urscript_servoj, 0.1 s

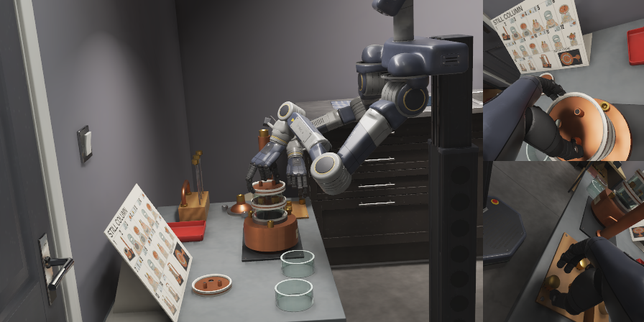R joints 87 61 -104 72 105 -78 -108, 349 -362 44, 0 6 -100, 1 100 6, 35, tips 15 22 124, 24 72 125, 6 72 125, -10 40 66, -21 39 59. L joints 15 54 -68 98 18 -111 90, 493 56 214, -1 -11 -99, -84 -55 7, 83, tips 15 2 125, 23 -96 126, 6 -96 125, -11 -43 56, -22 -42 50. Torso joints 613. Base. Camera 487 1875 753, 4 -97 -24, -100 -2 -8
servoj([1.5132, 1.0595, -1.8144, 1.2649, 1.8412, -1.3605, -1.8768]) # right
rq_move(161) # right
set_thumb([0.015, 0.022, 0.124]) # right
set_index([0.024, 0.072, 0.125]) # right
set_middle([0.006, 0.072, 0.125]) # right
set_ring([-0.010, 0.040, 0.066]) # right
set_little([-0.021, 0.039, 0.059]) # right
servoj([0.2659, 0.9340, -1.1872, 1.7183, 0.3126, -1.9341, 1.5669]) # left
rq_move(36) # left
set_thumb([0.015, 0.002, 0.125]) # left
set_index([0.023, -0.096, 0.126]) # left
set_middle([0.006, -0.096, 0.125]) # left
set_ring([-0.011, -0.043, 0.056]) # left
set_little([-0.022, -0.042, 0.050]) # left
set_torso([0.613])
set_base([0.000, 0.000, 0.0000])

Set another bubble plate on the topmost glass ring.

servoj([1.5094, 1.0535, -1.8148, 1.2563, 1.8382, -1.3578, -1.8818]) # right
rq_move(160) # right
set_index([0.024, 0.073, 0.125]) # right
servoj([0.2665, 0.9349, -1.1850, 1.7199, 0.3148, -1.9364, 1.5659]) # left
rq_move(75) # left
set_thumb([0.015, -0.012, 0.126]) # left
set_index([0.023, -0.087, 0.127]) # left
set_middle([0.006, -0.089, 0.125]) # left
set_ring([-0.011, -0.044, 0.055]) # left
set_little([-0.021, -0.042, 0.050]) # left
set_base([0.000, 0.000, 0.0002])
